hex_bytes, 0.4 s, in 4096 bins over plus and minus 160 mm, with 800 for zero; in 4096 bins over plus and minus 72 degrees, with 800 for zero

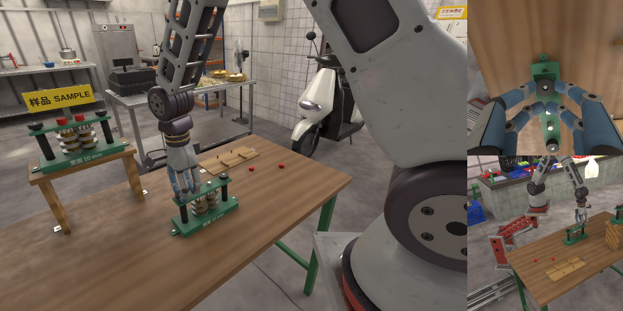R -137 390 504, 1 100 1, -57 0 82, 24, tips 19 -20 146, 18 21 147, -18 8 143, -18 -9 143. Base. Camera 516, -1 49 87, 100 2 0

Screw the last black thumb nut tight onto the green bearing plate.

848763801810802D93ED98008008008008128068008118008007F1804800800800
